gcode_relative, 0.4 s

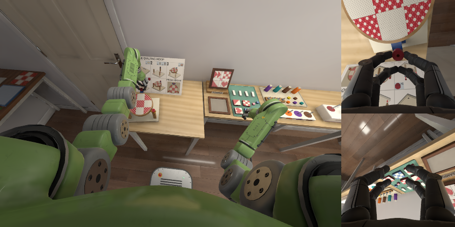R 513 -488 993, 33 -22 -92, 56 83 0, 34, tips 18 -25 146, 18 25 146, -18 25 147, -18 -25 146. L 690 285 1022, 0 -1 -100, 12 99 -1, 19, tips 19 17 146, 18 -18 147, -18 -5 142, -18 6 142. Base. Camera 102 6 1663, 51 5 -86, 10 -99 0

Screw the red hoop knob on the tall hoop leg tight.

T1 G91 G1 X0.0 Y0.0 Z0.0 A0.0 B0.0 C0.0 S33.8
T2 G91 G1 X-8.2 Y-12.2 Z-0.4 A0.4 B-0.2 C-46.7 S4.3
T2 M100 (thumb) -0.9 2.1 1.1
T2 M100 (index) 0.0 -2.3 1.2
T2 M100 (middle) 0.0 -2.3 0.7
T2 M100 (ring) 0.0 2.2 1.1
